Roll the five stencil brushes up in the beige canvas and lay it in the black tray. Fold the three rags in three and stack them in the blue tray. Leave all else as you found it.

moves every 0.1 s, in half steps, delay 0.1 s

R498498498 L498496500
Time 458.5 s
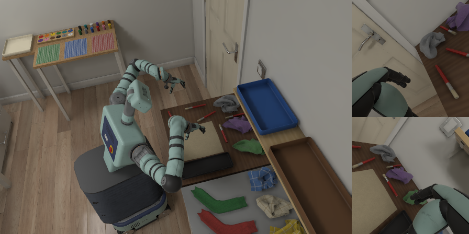C550 R498820481500600500589500546081t513490603i518589604m503590605e469795398 L474836586500600500411500454081t513510603i518411604m503411605e405814628

B500500494
B500500480
L498498498 B500500463
B500500449
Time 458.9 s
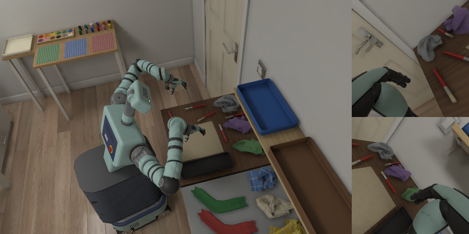C550 R497820474500600500591500541081t513490603i518589604m503590605e464795392 L479836580500600500409500459081t513510603i518411604m503411605e413814626

B500500443
R496496497 B500500444
R496496499 B500500452
B500500466
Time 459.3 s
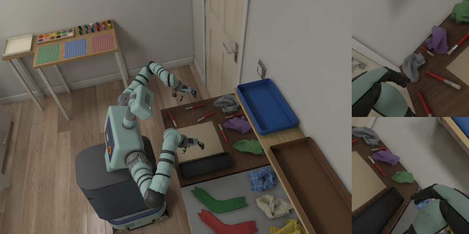C550 R494820455500600500596500527081t513490603i518589604m503590605e450795381 L492836563500600500404500473081t513510603i518411604m503411605e430814620

B500500484
hold
hold
hold
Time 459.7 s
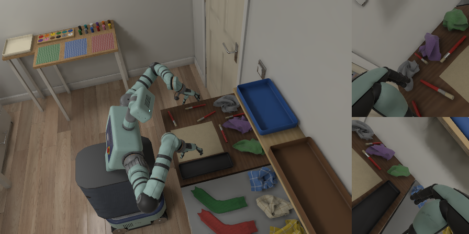C550 R492820450500600500597500522081t513490603i518589604m503590605e443795377 L495836558500600500403500477081t513510603i518411604m503411605e439814616

hold
hold
R498504500 L498504500e500500500
R502520500500500502500e506518503 L502522500500500502500e497496504
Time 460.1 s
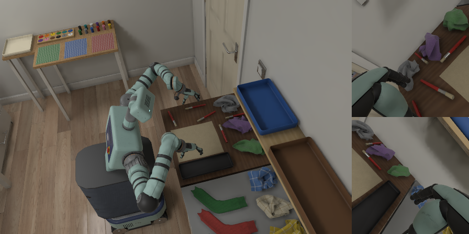C550 R492821450500600500597500522081t513490603i518589604m503590605e443795377 L495837558500600500403500477081t513510603i518411604m503411605e438814616

R504538501e516544504 L504538501e499506506
R504548501e524564501 L504548503e503522508
R502546500e528570500 L500546502e503526508
R494536497e530570500 L494534499e505528507
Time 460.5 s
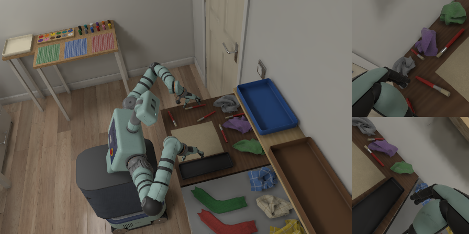C550 R493830450499600500597501522081t513490603i518589604m503590605e447804377 L496846558499600500403499477081t513510603i518411604m503411605e438816617

R488520496e520558503 L492518499e508526503
R488502496500500498500e499526504 L490498499500500498500
R490492497
L494490499
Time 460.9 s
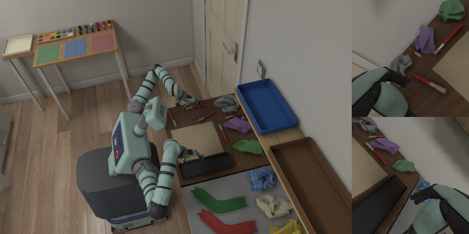C550 R493834450500600500597500522081t513490603i518589604m503590605e451816377 L495850558500600500403500477081t513510603i518411604m503411605e439821618

hold
hold
hold
R498500500
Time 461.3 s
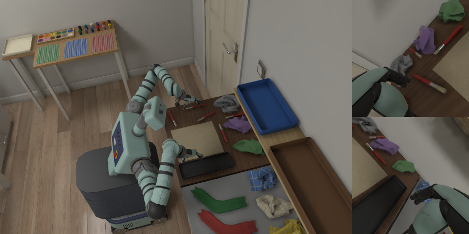C550 R492834450500600500597500522081t513490603i518589604m503590605e450815377 L495850558500600500403500477081t513510603i518411604m503411605e438820618

R493500505504500503500
R488504512511502508500e504502501
R483508520518502515500e504504501
R478510527523502522500e504504501
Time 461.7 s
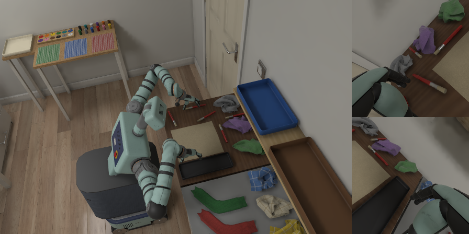C550 R490835452496600506598503522081t513490603i518589604m503590605e450815377 L495850558500600500403500477081t513510603i518411604m503411605e438820618

R473510534528506528500e506504501
R466506541534508533500e508506499
R459502549541512540500e508506499
R453494556545516551500e508506499
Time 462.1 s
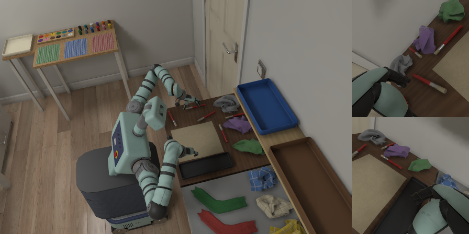C550 R482837463471590533595524519081t513490603i518589604m503590605e451816377 L495850558500600500403500477081t513510603i518411604m503411605e438820618

R451484560550520562500e510508499
R451472560552524570500e512512500
R453456560553530580500e512512500
R461442557551534592500e514512500
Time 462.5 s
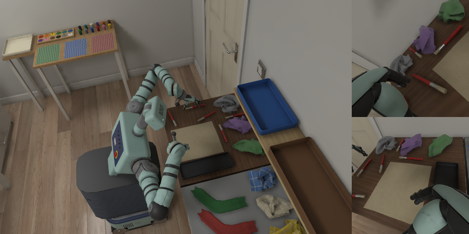C550 R472831476446554565580557519081t513490603i518589604m503590605e452817376 L495850558500600500403500477081t513510603i518411604m503411605e438820618

R476428551550538604500
R493418546548542616500
R515416537544542628500
R541420526538542639500
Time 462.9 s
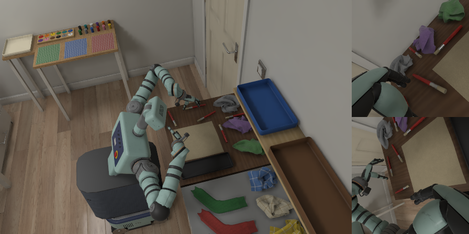C550 R469813488456481588523592531081t513490603i518589604m503590605e453819376 L495850558500600500403500477081t513510603i518411604m503411605e439820618

R568428516537542651500
R596442508537542659500
R619464499536542667500e542530506
R632490495538538671500e549530511
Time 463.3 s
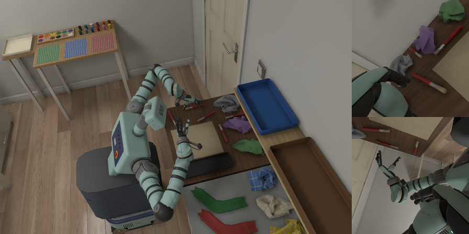C550 R489798491534448578442554561081t513490603i518589604m503590605e457822377 L495850558500600500403500477081t513510603i518411604m503411605e439820618

R630514499538536667500
R616540507534534658500e568528530
R595556516531534648500e571522539
R571568525527534637500e570514547
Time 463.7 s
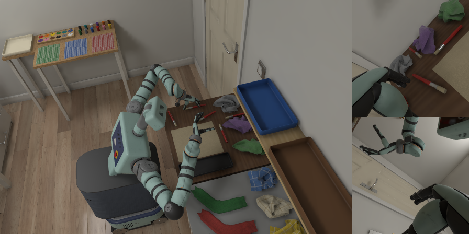C550 R521808491583521552464450579081t513490603i518589604m503590605e472828382 L495850558500600500403500477081t513510603i518411604m503411605e439820618

R546576531520536628500e565502554
R523580534511538617500e560492557 Le500500500
R505578533503542604500e556486561 Le502502498
R492574527497544591500e552484562
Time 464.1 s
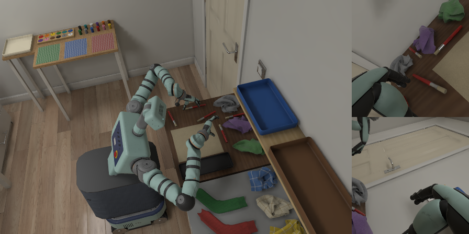C550 R527826496554574540531439573081t513490603i518589604m503590605e482828390 L495850558500600500403500477081t513510603i518411604m503411605e438819618

R483562522491544575500e542478561
R476550515487546561500e534474559 Le500498498
R473542506485544548500e526476556
R478534501482542538500e523478552 Le508514501
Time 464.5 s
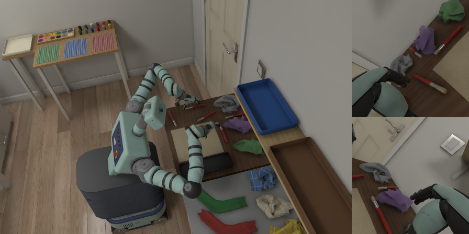C550 R521842500514597520582477553081t513490603i518589604m503590605e492821406 L494850558499600500403499477081t513510603i518411604m503411605e438819618

R482520497482538526500e515472551
R482514495483532518500e512478544
R485508494484528512500e509480538
R487504494487524506500e508486531
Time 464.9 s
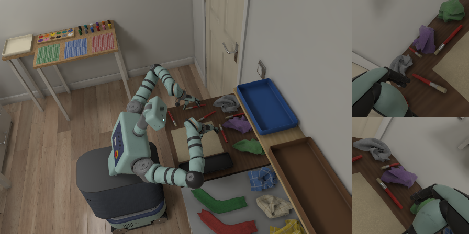C550 R517846499502600506595497532081t513490603i518589604m503590605e494815415 L495850558500600500403500477081t513510603i518411604m503411605e438819618

R490502497490518503500e506490525
R494500497493510503500e504494517
R496496497496506501500
hold
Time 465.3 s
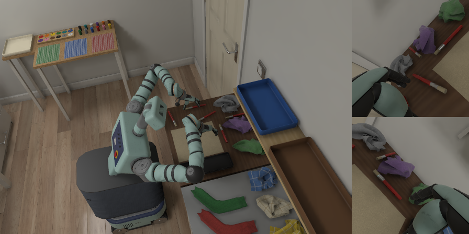C550 R516847498500600500597500523081t513490603i518589604m503590605e494813418 L495850558500600500403500477081t513510603i518411604m503411605e438819618

hold
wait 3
R496496497
R494494497
hold
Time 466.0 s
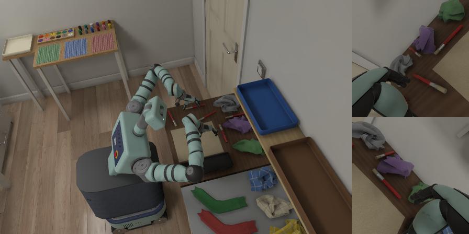C550 R516847498500600500598500522081t513490603i518589604m503590605e494812418 L495850558500600500403500477081t513510603i518411604m503411605e438819618

hold
R500498500 L500496498500502500500m500501500
R505498507t500506501i500494501m500494500 L516498500502512498500t500494501i500506501m500506500
R512498514t500511501i500489501m500488500 L532498501504522499500t500489501i500511501m500512500
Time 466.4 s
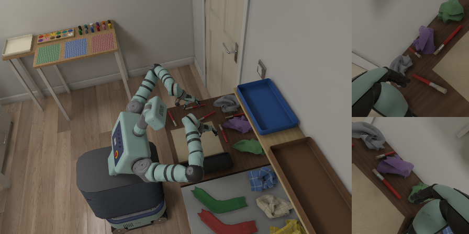C550 R516846498500600500598500522081t513490603i518589604m503590605e494812418 L495850558500600500402500479081t513510603i518411604m503411605e438820618

R514500518t500511501i500488501m500488500 L538498500504528499500t500489501i500512501m500512500
R514502518t500512500i500489500m500488500 L538498500505530497500t500488500i500511500m500512500
R514502518t500511500i500489500m500488500 L536498499507528497500t500489500i500511500m500512500
R514502516t500512500i500489500m500488500 L536498499506528499500t500488500i500511500m500512500
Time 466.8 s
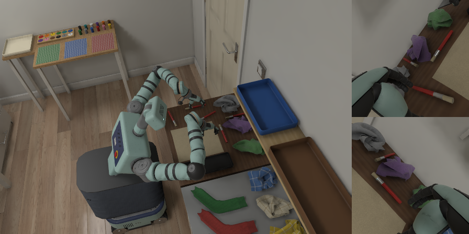C550 R520847503500600500598500522055t513505605i518572606m503573605e496813423 L505850558501600505400501503054t513495605i518428606m503428605e442825618

R514504516t500512500i500489500m500488500 L539500498504528499500t500488500i500511500m500512500
R514504516t500505500i500498500m500499500 L539500498505528497500t500489500i500510500m500507500
R514504516t501517497i500490498m500495499 L537500497505528497500t500495500i500506500m500505500
R514506516t500501500i500497500m500497500 L537500497505528497500t500497500i500504500m500504500
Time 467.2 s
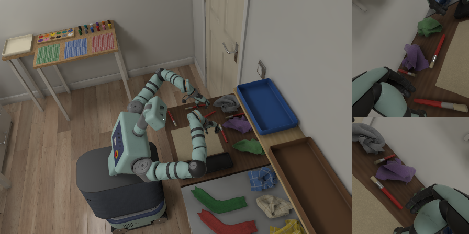C550 R524849506500600500598500522034t513517604i518563605m503565605e498815427 L514851558504600508403502524031t513482605i518440606m504439605e447830616

R514506514t500504499i500495499m500497499 L537502497506528499500t500498499i500503499m500501499
R514506514t501515496i500488497m500492498 L537502497506528499500t501487497i500510498m500505499
R514506514t500498500i500501500m500499500 L537500497505528497500t500498500i500502500m500501500
R514506514 L537500497505528497500t501491498i500505499m500504499
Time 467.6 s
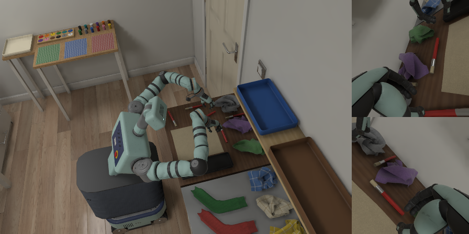C550 R527851509500600500598500522016t513527602i518554604m504558604e499816430 L522852558506599510409501542019t513476603i518446605m504442605e451833614

R514506516t499490502 L537502497506528499500t499505501i500495501m500499501
R514508514 L537502497507528497500
R514508514 L537504497505530497500m500498501
R514508514 L535504497503530494500
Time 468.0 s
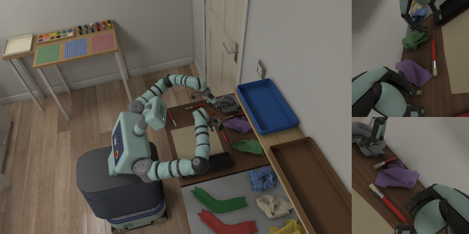C550 R531853513500600500598500522030t513518604i518560605m503560605e501819434 L532853557510599512423500564024t513479604i518442605m504442605e458838609

R514510512 L535506495503530494500i500499500
R514512512 L535508495503530494500
R516514512 L535508495503530494500
R516514514 L535510495505530495500
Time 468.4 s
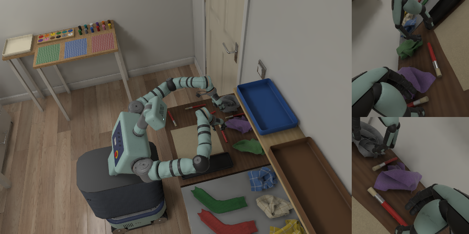C550 R535856516500600500598500522030t513518604i518560605m503560605e502821436 L539855557516598511437501578026t513480604i518442605m504442605e462841605

R516516512 L535512495505530495500
R514516512 L535512495503530494500
R514518512502498498500 L535514495503530494500
R514518512 L535514495503530494500
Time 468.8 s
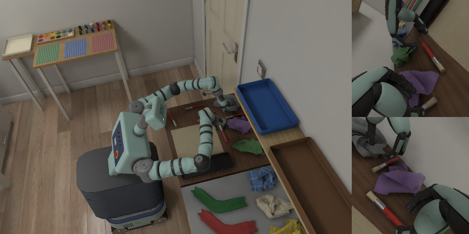C550 R539861520500600500597500523030t513518604i518560605m503560605e503825440 L549859556522597509460501592026t512480604i518441605m504442605e469844595

R516520512 L535514493503528494500
R515518510 L531512494505526493500
R507510505 L517508494503518494500
hold
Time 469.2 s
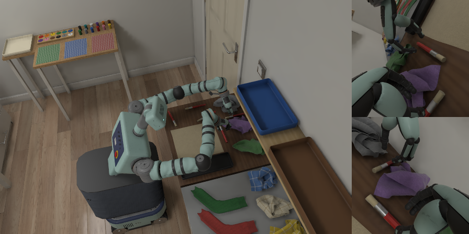C550 R542865522500600500597500523030t513518604i518560605m503560605e504828443 L556862555527596506477500597026t512480604i518441605m504442605e473844587

hold
hold
hold
hold
L494494499
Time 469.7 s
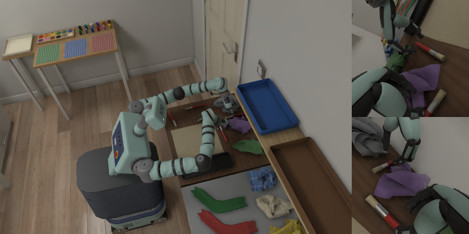C550 R542865522500600500597500523030t513518604i518560605m503560605e504828443 L556862555527596506478500598026t512480604i518441605m504442605e474843585

L492492499
hold
hold
hold
R500508498 L498514500
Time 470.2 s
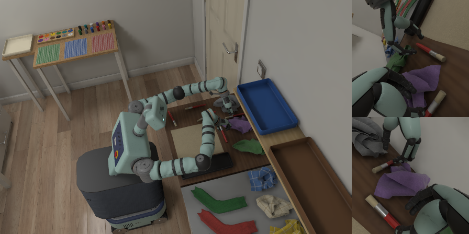C550 R542865522500600500597500523030t513518604i518560605m503560605e504828443 L556862555527596506478500598026t512480604i518441605m504442605e474843586

R500518498 L498528500
R500522500 L498530500
R500518500 L498528502
R498514498 L498522502
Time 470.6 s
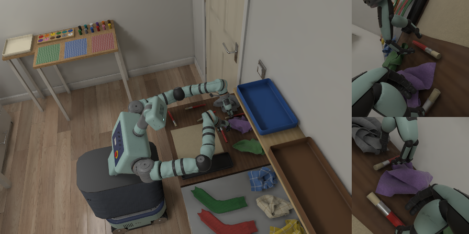C550 R543870522500600500597500523030t513518604i518560605m503560605e505831443 L556868555527596506478500598026t513480604i518441605m504442605e473848587

R498512498 L498518500
R498512498 L498516500
R498510500 L498512500
R498508500 L498510500
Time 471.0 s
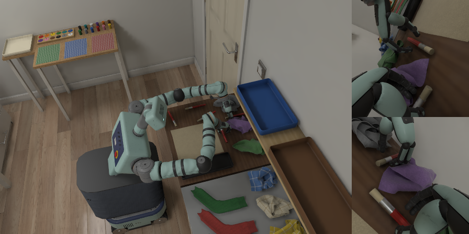C550 R543873522500600500597500523030t513518604i518560605m503560605e505833442 L557872555527596506478500598026t513480604i518441605m504442605e473850587

R498506500 L498508498
R498504500 L498506498
R498502498 L498502500
L498500500
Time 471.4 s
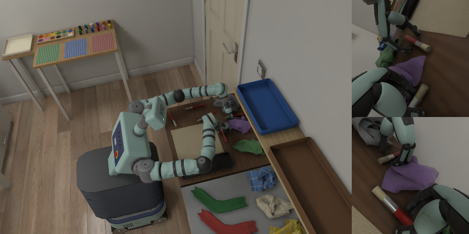C550 R543875522500600500597500523030t513518604i518560605m503560605e505834442 L557875555527596506478500598026t513480604i518442605m504442605e473851587

hold
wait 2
R498498500
Rt500505500i500496500m500496500 Lt500495500i500505500m500506500
L498500500
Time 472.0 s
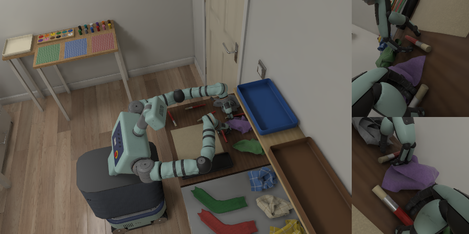C550 R543875522500600500597500523030t513518604i518561605m503560605e505834442 L557875555527596505478501598026t512480604i518442605m504442605e473851587

Ri500496500m500496500 Li500505500m500506500
Rt500504500i500496500m500496500 Lt500496500i500506500m500506500
Rt500504500i500496500m500496500 Lt500497500i500506500m500506500
Rt500504500i500496500m500496500 Lt500497500i500507499m500506499
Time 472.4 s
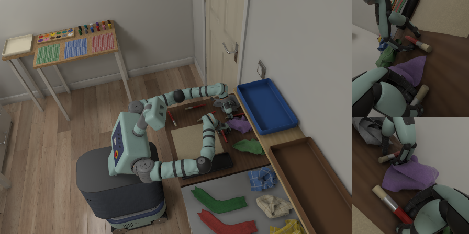C550 R543875522500600501597500523021t513522604i518555605m504555605e505834442 L557874554527596505478501598014t513474604i518446606m504449606e473851586

Rt500505500i500496500m500496500 Lt500501500i500508499m500501499
Rt500505500i500496500m500496500 Li500507499
Rt500506500i500496500m500495500 Lt500498500i500501500m500502500
Rt500506500i500495500m500495500 Lt501491498i500503498m500503499
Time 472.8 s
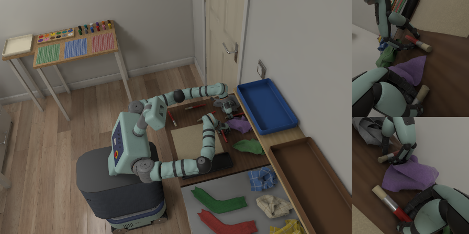C550 R543875522500600501597500523013t513525605i518551605m504550605e505834442 L557874555527596505478501598012t513476605i518451606m503451605e473851586

Rt500502499i500495500m500499500 Lt501486496i500506497m500505498
Rt500506498i500498499m500499499 Lt501485495i500508496
Rt501512497i500496498m500498499 Lm500505498
Rt501517495i499493497m500496498
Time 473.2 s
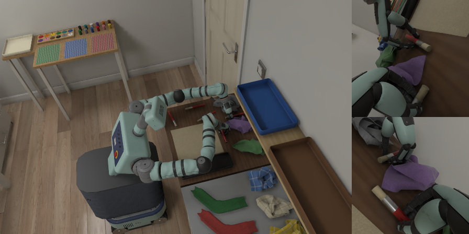C550 R543875522500600501597500523011t513525605i518548606m503549605e505834442 L557875555527596506478501598009t513473604i518451605m503452605e473851586

Ri499492497 Li499508498m501506498
Ri499491497m500494498
hold
L498500500
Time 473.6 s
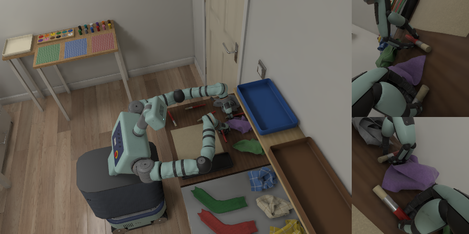C550 R543875522500600500597500523009t513527605i517549605m503549605e505834442 L557875555527596506478501598009t513473604i518452605m504452605e473851586

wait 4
L498500498
hold
hold
R498492498 L496492499
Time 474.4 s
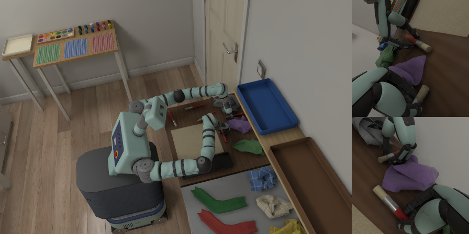C550 R543875522500600500597500523009t513527605i517549605m503548606e505834442 L557875555527596506478500598009t513473604i518452605m504453605e474851586

R498486498 L496484499
R496482499 L494478499t501488497i500506498m500505498
R494480499 L492476499t501491498i500505498m500504498
R494482499 L492478501
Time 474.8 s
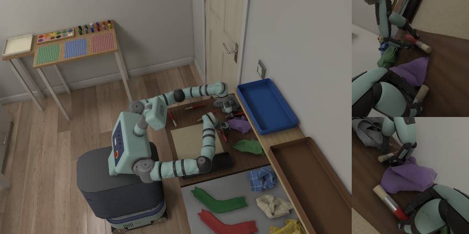C550 R543873522500600500597500523009t513527605i517549605m503548606e505833442 L557872555527596506478500598009t513473604i518451605m504453605e474850586

R496486499 L492480501
R494488499 L490480501500496500500
R488488496 L488478500500492500500
R480486495 L481478503500490500500
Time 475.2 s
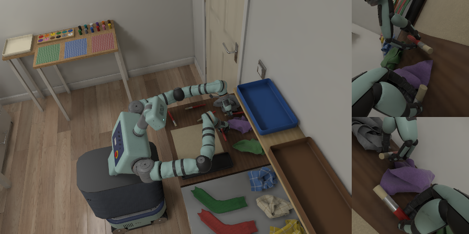C550 R542870521500600500597500523009t513527605i517549605m503548606e505831442 L556867555527596507475500597008t513473604i518451605m504453605e473848588

R475488494 L475480504500490500500
R469488491 L469480506500492500500t502490497i499506498
R465488491 L467480507500492502500t502489496i499507497
R459490490 L462480509500490502500t502487496i499508497m500504498
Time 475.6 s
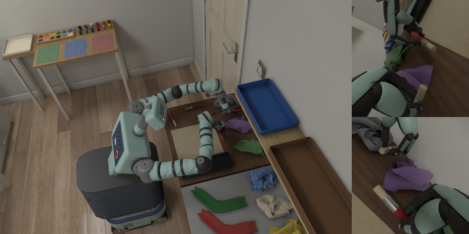C550 R536868520501600501597499523009t513527605i517549605m503548606e504829440 L551864556527596509469500595008t513473604i518451605m504453605e470848594

R455492487 L458478510500492500500
R451492487 L456478512500492500500t501487496i500509497e474494537
R453492489 L458480510500492500500
R471494492 L473488506
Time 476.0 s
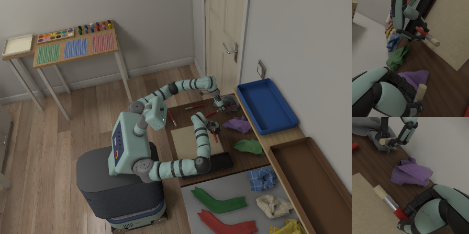C550 R525867518501600501597499523009t513527605i517549605m503548606e503825437 L541859559526596511462500592008t513473604i518451605m504453605e463847604

R488496496 L490494501
Lt501489497i499507498
Lt501491498i499506498m500503499
hold
